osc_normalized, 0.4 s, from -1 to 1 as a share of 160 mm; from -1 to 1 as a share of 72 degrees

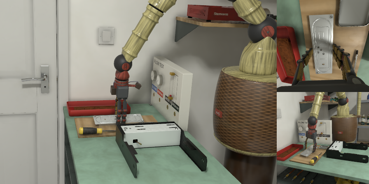R 618 -205 38, -1 -18 -98, -1 98 -18, 75. Camera 976 1344 620, -27 -92 -27, -96 26 5

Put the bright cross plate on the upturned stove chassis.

[-0.005, 0.030, 0.128, 0.013, -0.004, -0.001, 0.00]
